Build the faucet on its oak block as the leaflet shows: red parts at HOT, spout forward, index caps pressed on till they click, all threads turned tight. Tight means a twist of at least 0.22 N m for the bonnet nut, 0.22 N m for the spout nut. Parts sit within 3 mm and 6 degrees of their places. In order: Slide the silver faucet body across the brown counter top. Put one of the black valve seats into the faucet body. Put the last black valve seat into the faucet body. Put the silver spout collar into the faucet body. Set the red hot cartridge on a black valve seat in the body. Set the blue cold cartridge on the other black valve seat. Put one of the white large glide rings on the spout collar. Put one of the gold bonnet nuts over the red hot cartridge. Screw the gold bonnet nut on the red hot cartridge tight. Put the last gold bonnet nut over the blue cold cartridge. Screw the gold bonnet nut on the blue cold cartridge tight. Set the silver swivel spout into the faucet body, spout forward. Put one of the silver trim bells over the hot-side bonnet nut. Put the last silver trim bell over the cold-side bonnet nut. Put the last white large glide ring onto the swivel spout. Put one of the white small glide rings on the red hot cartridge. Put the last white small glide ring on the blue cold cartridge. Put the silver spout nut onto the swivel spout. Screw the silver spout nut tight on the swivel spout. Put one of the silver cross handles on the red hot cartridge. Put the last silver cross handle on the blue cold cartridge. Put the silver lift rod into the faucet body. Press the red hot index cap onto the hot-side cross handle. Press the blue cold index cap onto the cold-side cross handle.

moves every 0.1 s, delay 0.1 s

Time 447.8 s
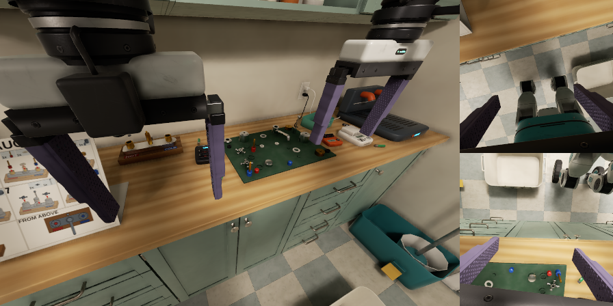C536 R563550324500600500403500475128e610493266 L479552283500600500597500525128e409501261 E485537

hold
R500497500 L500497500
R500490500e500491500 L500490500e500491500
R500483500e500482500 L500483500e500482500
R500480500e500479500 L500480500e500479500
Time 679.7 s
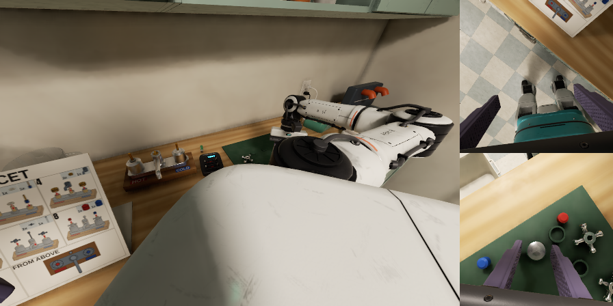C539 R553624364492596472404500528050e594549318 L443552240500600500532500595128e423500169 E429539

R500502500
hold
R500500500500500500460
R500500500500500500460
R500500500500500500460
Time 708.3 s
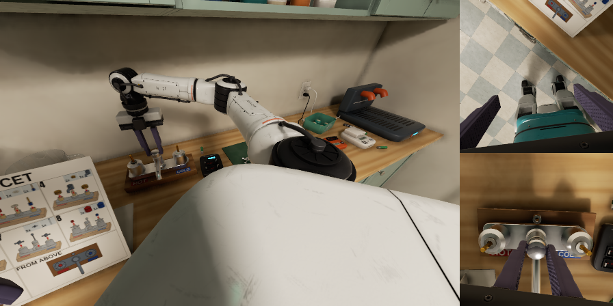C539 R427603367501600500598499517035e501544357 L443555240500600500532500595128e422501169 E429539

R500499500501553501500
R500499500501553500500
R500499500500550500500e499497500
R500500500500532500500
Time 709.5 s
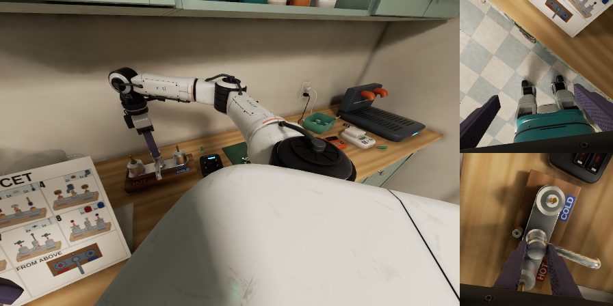C539 R427603367501600501547500412035e501543357 L443555240500600500532500595128e422501169 E429539

R500500500500503500500
hold
hold
R501500500500501500511
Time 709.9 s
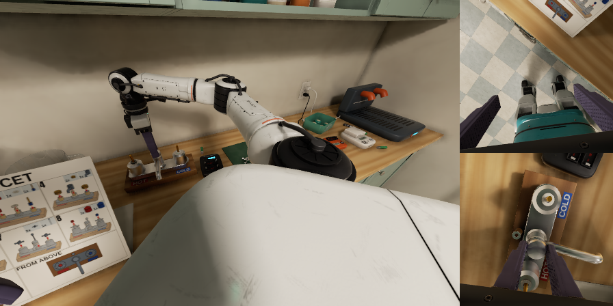C539 R427603367500600501545500411035e501543357 L443555240500600500532500595128e422501169 E429539

hold
hold
hold
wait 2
R499498500
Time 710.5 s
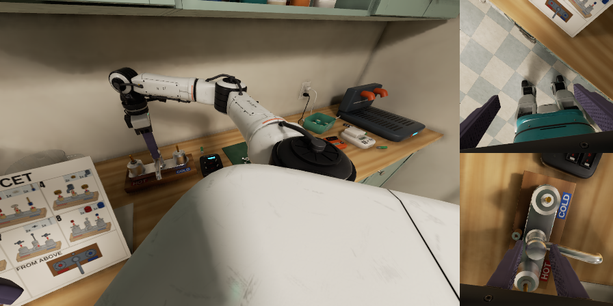C539 R427603367501600501545500411046e501544357 L443555240500600500532500595128e422501169 E429539

R500488500
R503477501
R516476507500501500500
R531483513500502500503
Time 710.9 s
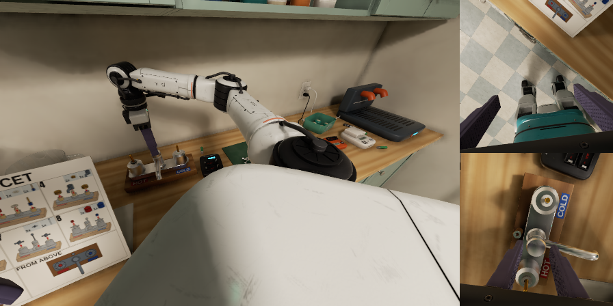C539 R429596367500600501544501410046e503541358 L443555240500600500532500595128e422501169 E429539

R544498518499503500500
R551511521499503500500
R553517521500503500500
R553518519500503500500
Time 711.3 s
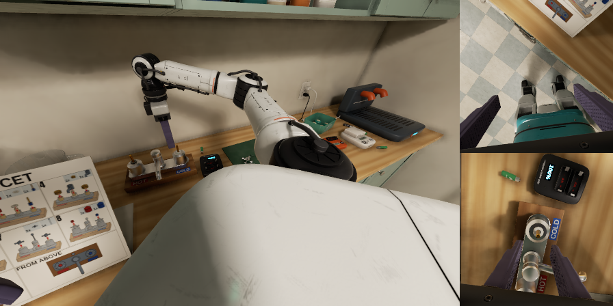C539 R448597376500600500541500409049e524543361 L443555240500600500532500595128e422501169 E429539

R553518517499503499500
R555517515499503499500
R555517511500504500500e550504489
R556517508500504500500e549504487
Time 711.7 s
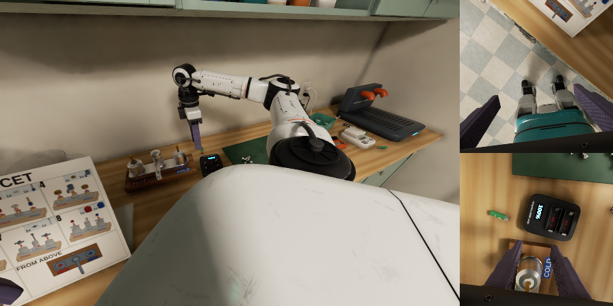C539 R469604382500600500537500407049e540544360 L443555240500600500532500595128e422501169 E429539

R557517505500503499500e547502484
R556517503499503500500e545500480
R556517502499503500500e544501477
R557517501500503499500e540500475
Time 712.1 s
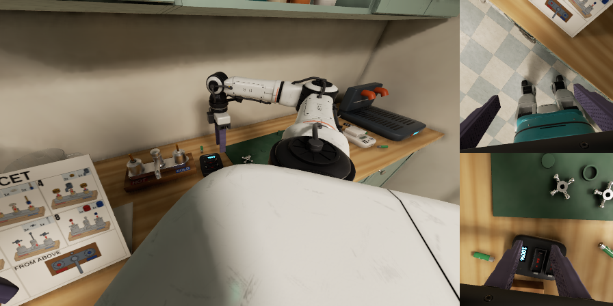C539 R497611385500600500531500405049e566544349 L443553240500600500532500595128e423501169 E429539

R553516500500503499500e536500475
R547516500500503500500e530500476
R532517500e518500484
R517516500e509500493
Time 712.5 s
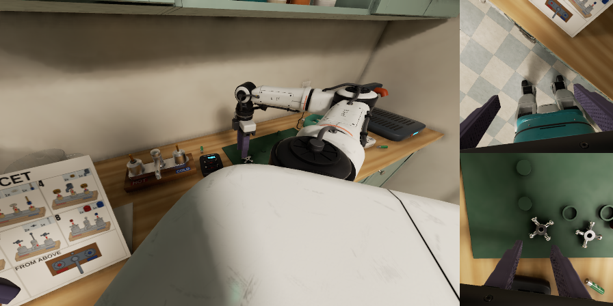C539 R517618385500600500527500404049e578545340 L443554240500600500532500595128e422501169 E429539

R506509501e502501498
R502503501
R500500500
hold
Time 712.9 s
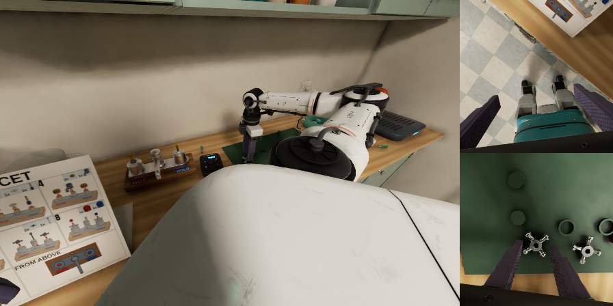C539 R522622385500600500527500404049e580545338 L443554240500600500532500595128e422501169 E429539

R500501500e500507500 Le502505501
R500508501500501500500e499508502
R501514501
R500515501
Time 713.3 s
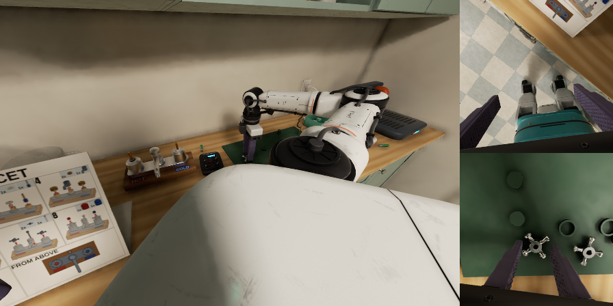C539 R522622385500600500526500403049e580545338 L443551240500600500532500595128e423500169 E429539

R500513500
R500507500
hold
hold
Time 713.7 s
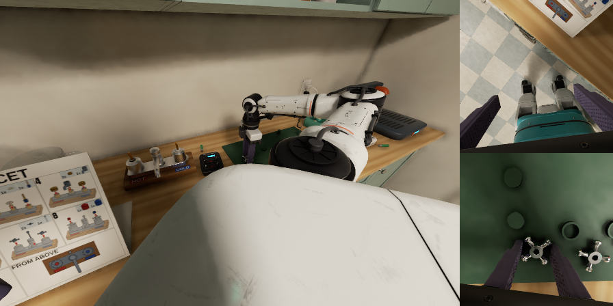C539 R522627385500600500526500403049e579545339 L443552240500600500532500595128e423500169 E429539

R500500500500500499460
R500500500499500499460
R500500500500500500460
R500500500500500500460
R500500500500500500464
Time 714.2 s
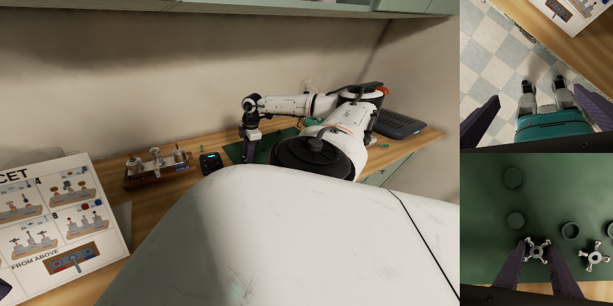C539 R522627385501600500526500403036e579544339 L443552240500600500532500595128e423500169 E429539

hold
hold
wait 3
R498489500
R494477500500499500500
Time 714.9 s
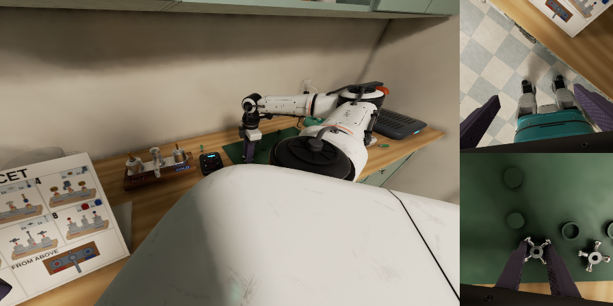C539 R522627385501600500526500403033e579544339 L443552240500600500532500595128e423500169 E429539

R484468499500496500500e494501505
R473464499500493500500e486503513
R463464499500491500500
R456467499499489500500
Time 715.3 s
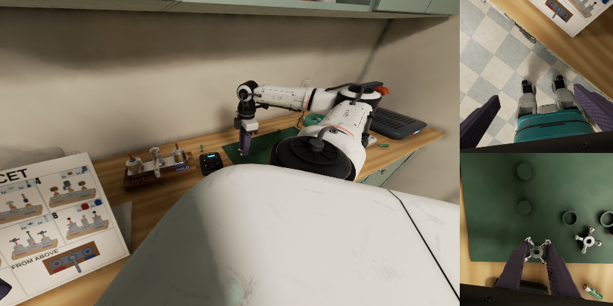C539 R513612385500600500533500406033e573545344 L443552240500600500532500595128e423500169 E429539

R452470497499488500500
R449474495500488500500
R447478492501488500500
R446482490501488500500
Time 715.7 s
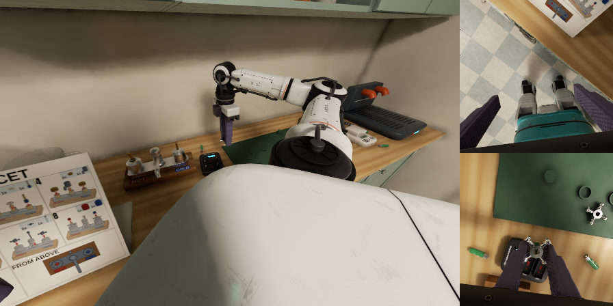C539 R491600383501600500550499413033e556544355 L443552240500600500532500595128e423500169 E429539

R446486488500488500500
R446489486500488500500
R445492485500488500500
R445493485500488501500
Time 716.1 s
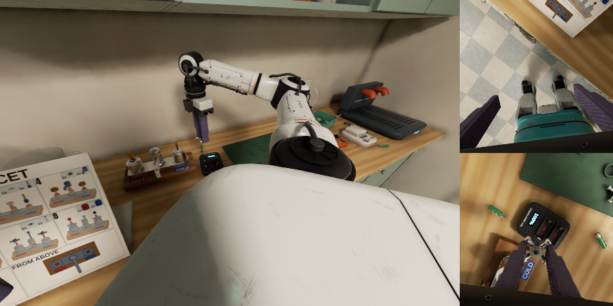C539 R470594378501600500563499423033e540544360 L443552240500600500532500595128e423500169 E429539

R445495484500488501500e451496501
R445496483501488501500e452493498
R445496482501488501500e450495495
R446497482500489501500e449496490
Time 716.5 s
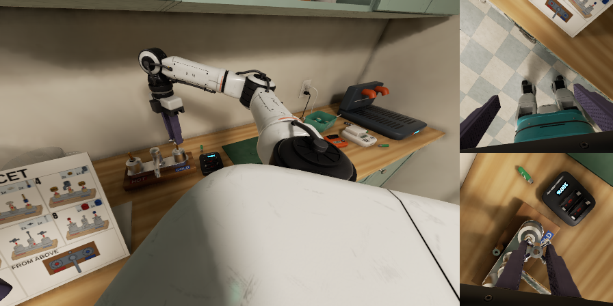C539 R443591370501600500578499437033e511541360 L443552240500600500532500595128e423500169 E429539

R446498482500489500500
R446496483501488500500
R449497484501489501500
R456501486501491501500
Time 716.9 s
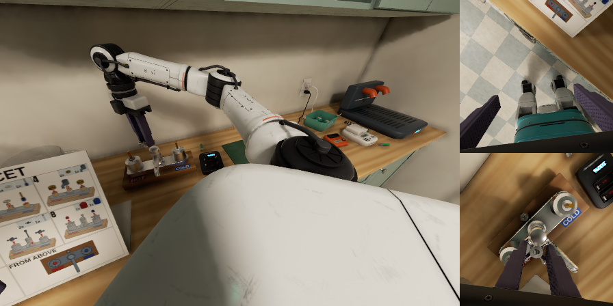C539 R419589362502600500588498452033e488538351 L443550240500600500532500595128e423499169 E429539

R469506491501493501500
R483511496501496501500
R493508499
hold
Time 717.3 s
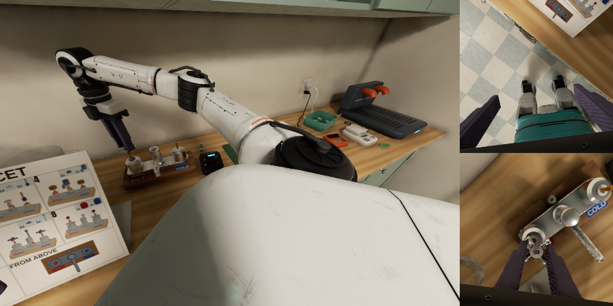C539 R408592359502600501592499460033e479538346 L443550240500600500532500595128e423500169 E429539

R500500500
hold
hold
hold
R500503501499500500500
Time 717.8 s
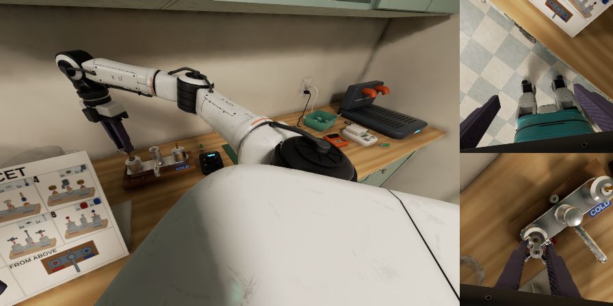C539 R407592359501600501592499460033e479538346 L443550240500600500532500595128e423500169 E429539

R500506502
R500507501
R500506500500500501500
R500503500
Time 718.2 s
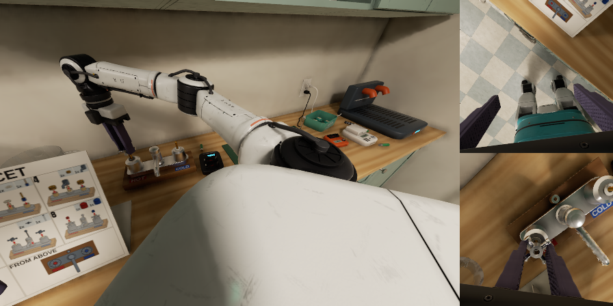C539 R407595359501600500592499460033e480539347 L443550240500600500532500595128e423500169 E429539

R500501500
hold
hold
R500508500
R500516500
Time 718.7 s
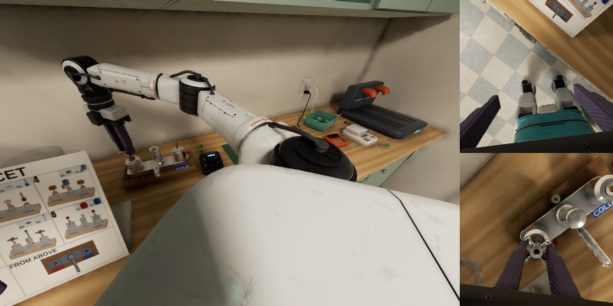C539 R407596359500600500592500460033e480540347 L443550240500600500532500595128e423500169 E429539

R500517500
R500512500
R501506500
hold
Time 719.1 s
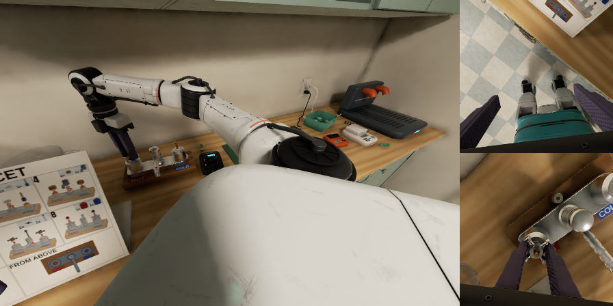C539 R407602359500600500592500460033e481543347 L443550240500600500532500595128e423500169 E429539

hold
hold
R500500500500500500510
hold
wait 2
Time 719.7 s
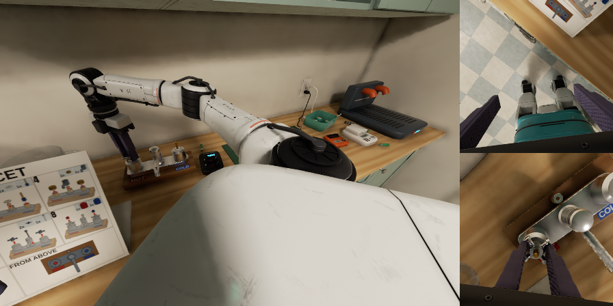C539 R407602359500600500592500460033e481543348 L443550240500600500532500595128e423500169 E429539

hold
hold
R499494500
R499483500
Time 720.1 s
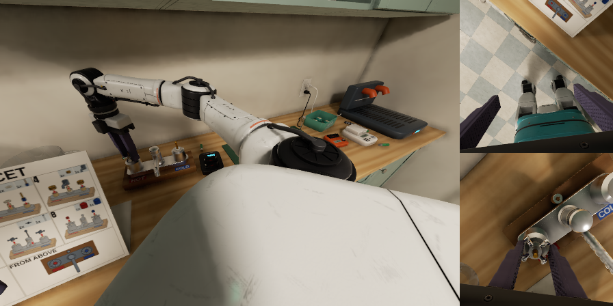C539 R408602359500600500592500460043e481543348 L443550240500600500532500595128e423500169 E429539

R502472500
R508465500
R519468501
R535479502500502500500
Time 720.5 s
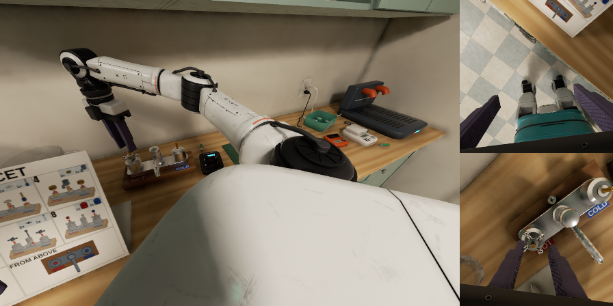C539 R410589359500600500592500460043e482538348 L443550240500600500532500595128e423500169 E429539

R547492502
R554503502499502499500
R556511501499503499500
R555515501499503499500
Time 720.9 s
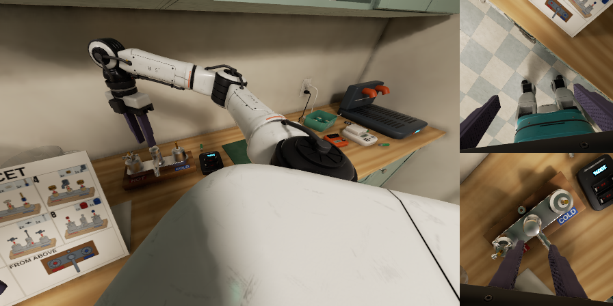C539 R431587360500600500590501457043e500539357 L443550240500600500532500595128e423500169 E429539

R555517501499502499500
R555517502499502499500
R556517501499503499500
R555517501499503499500
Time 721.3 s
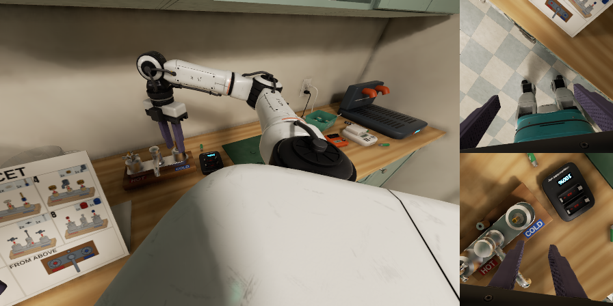C539 R458594361500600500588501453043e531543361 L443550240500600500532500595128e423500169 E429539

R555516501499502499500
R555516502499502499500
R555516502500503500500e555501481
R555516501500503500500e553502477
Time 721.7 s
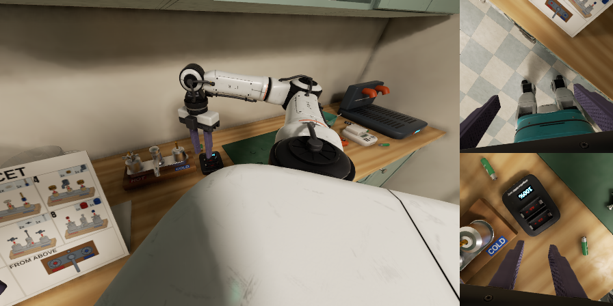C539 R482601361500600500586501450043e557544354 L443550240500600500532500595128e423500169 E429539

R555516501499502499500e549502473
R555516502499502499500e547500468
R555516502500503499500e546500464
R555515501500503500500e541500460
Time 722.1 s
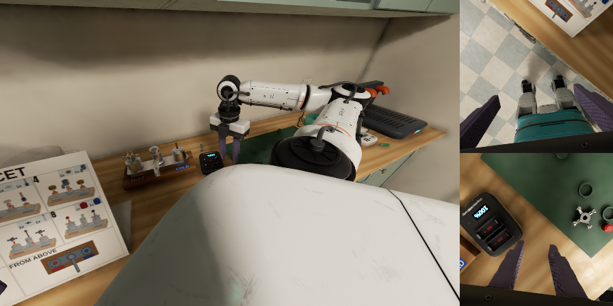C539 R507609362500600500584500446043e578544340 L443550240500600500532500595128e423500169 E429539

R552515501e535501461
R548516501500502499500
R536516501
R522516501
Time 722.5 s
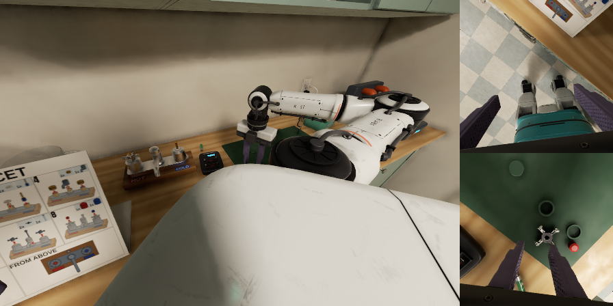C539 R525615362500600500583500444043e589544327 L443550240500600500532500595128e423500169 E429539

R510513501
hold
R501501500500501500500
hold
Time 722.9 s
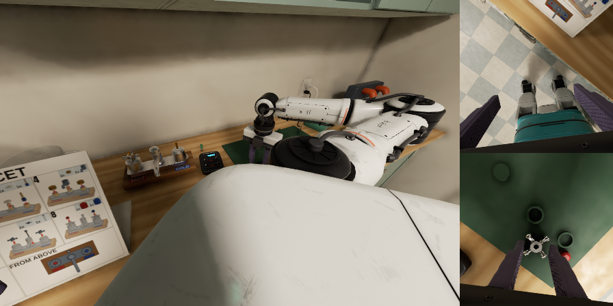C539 R529619362500600500583500444043e592544322 L443550240500600500532500595128e423500169 E429539

R500500500500500500500
R499504500
R499511500e499504503
R499515500e499504503
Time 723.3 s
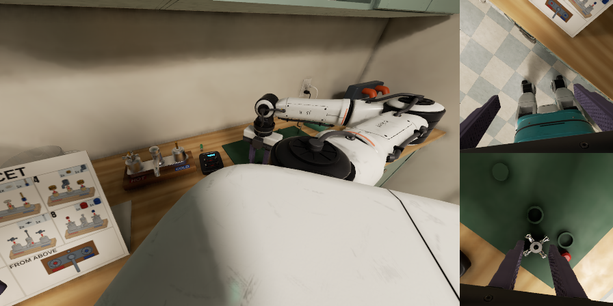C539 R529621362500600500583500444043e592544323 L443550240500600500532500595128e423500169 E429539

R499514500e499503502
R500510500e500501501
Re500502499
hold
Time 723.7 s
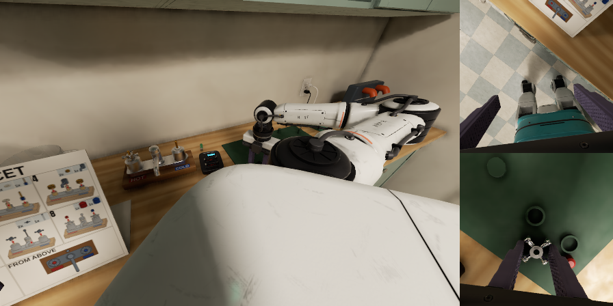C539 R529625362500600500583500444043e592545323 L443550240500600500532500595128e424499169 E429539

hold
R500500500500501500460
R500500500500500500490
R500500500500500500460
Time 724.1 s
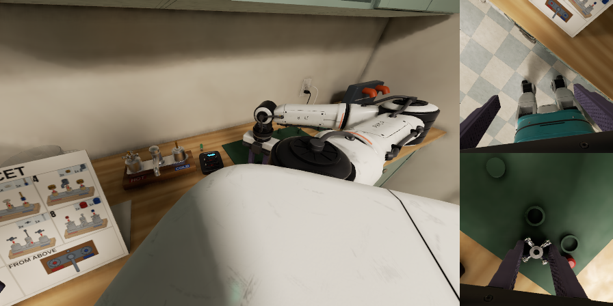C539 R529625362500600500582500443043e592545323 L443550240500600500532500595128e423499169 E429539

R500500500500500500460
R500500500500500500460
R500500500500500500464
hold
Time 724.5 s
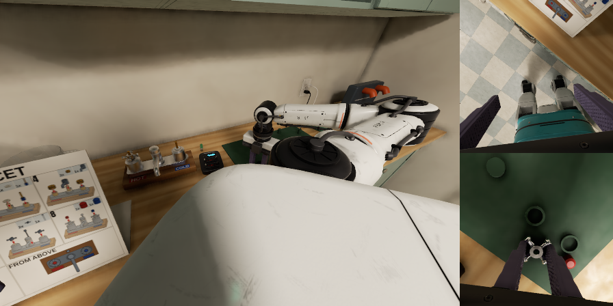C539 R529625362500600500582500443033e592545323 L443550240500600500532500595128e423499169 E429539

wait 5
R496490501
R490479503500499500500
R476474507500498499500
R463473511500497499500e476500533
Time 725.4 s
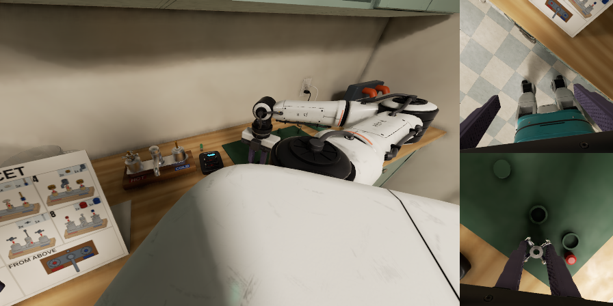C539 R527621363500600500583500444033e591544324 L443550240500600500532500595128e423499169 E429539

R455472513500497500500e469502539
R452471514500497501500e465501538
R452472513500496500500e461500537
R451473512500496500500e457500535
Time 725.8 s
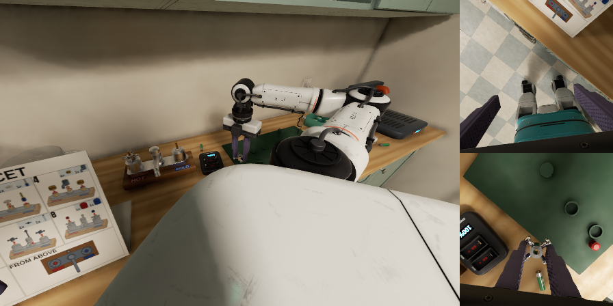C539 R509609368500600500585500448033e578545340 L443550240500600500532500595128e423500169 E429539

R449475511500497500500
R448477510501497501500
R447480508501496501500
R446482506500496500500
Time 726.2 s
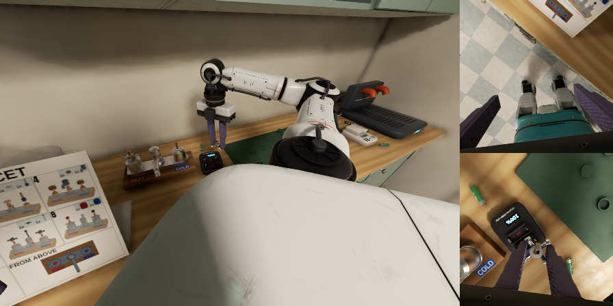C539 R486597373500600499588500452033e557544354 L443550240500600500532500595128e423500169 E429539

R445486503500496500500
R444489501501496501500
R447491500501497501500
R453494500501497501500
